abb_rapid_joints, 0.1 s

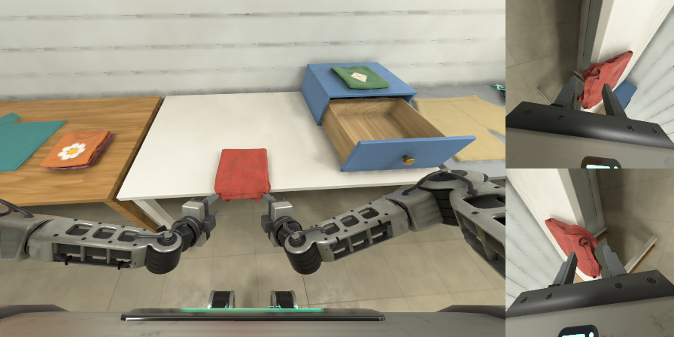R joints 56 31 -118 123 -16 -79 24, 353 -45 820, 76 26 -60, -62 0 -79, 49. L joints 48 51 -110 127 -25 -66 18, 354 121 819, 76 -26 -59, 61 0 79, 48. Torso joints 442. Base. Head 0 52. Camera 116 0 1309, 62 0 -78, 0 -100 0
T_ROB_R: MoveAbsJ [56.1,31.2,-118.0,122.8,-16.3,-79.4,23.8], vmax, fine, tool0;
T_ROB_R: g_MoveTo 48.9;
T_ROB_L: MoveAbsJ [48.0,50.9,-110.4,127.5,-24.8,-65.6,18.4], vmax, fine, tool0;
T_ROB_L: g_MoveTo 47.7;
Set_torso [442.2];
Set_base [0.0,0.0,0.0];
Set_head [0.1,51.6];

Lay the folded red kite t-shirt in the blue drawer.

T_ROB_R: MoveAbsJ [55.7,30.8,-117.8,121.6,-17.7,-79.7,24.2], vmax, fine, tool0;
T_ROB_R: g_MoveTo 65.9;
T_ROB_L: MoveAbsJ [47.8,50.3,-109.9,126.5,-25.5,-65.8,18.8], vmax, fine, tool0;
T_ROB_L: g_MoveTo 65.7;
